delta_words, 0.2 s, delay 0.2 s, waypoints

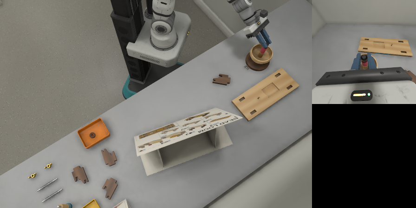R 457 1063 725, 58 57 -59, -71 -1 -70, 19. Camera 2078, -5 93 38, 100 6 0

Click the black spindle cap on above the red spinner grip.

R left 1 down 14 close 19
